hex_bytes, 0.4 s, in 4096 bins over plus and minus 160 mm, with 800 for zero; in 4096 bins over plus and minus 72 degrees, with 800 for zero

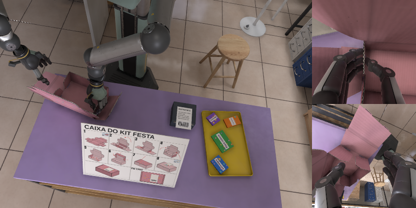R -443 954 619, 27 96 4, -29 4 96, 96, tips 0 -57 145, 23 57 147, 0 57 147, -23 57 147. L -192 1019 467, -8 92 -38, -92 8 38, 0, tips 0 8 145, 23 -8 147, 0 -7 146, -23 -4 146. Base. Camera 1899, 9 89 44, 99 -10 0

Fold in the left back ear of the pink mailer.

95A92E839945584A5600080077A80980089880380089480280089A8027918078107FD8ED7EEFFF8008008008008027EB8008008008007F0804800800800
